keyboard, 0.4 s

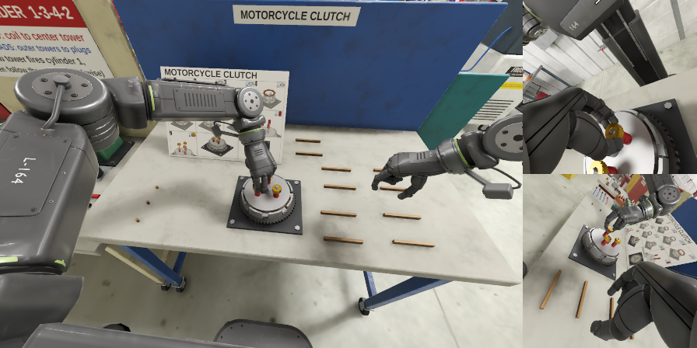R 287 356 266, 0 100 0, -90 -1 44, 27, tips 13 12 105, 12 66 105, 5 37 62, -8 34 55, -18 33 50. L -13 406 323, 0 100 -1, -39 1 92, 17, tips 12 -25 104, 19 -54 105, 6 -55 105, -9 -36 47, -18 -35 42. Base. Camera 508, 0 75 67, 100 0 0

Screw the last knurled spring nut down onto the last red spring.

L> f1 q25 j1 z6 thumb -1 9 1 index 0 -5 1 middle 0 -7 1
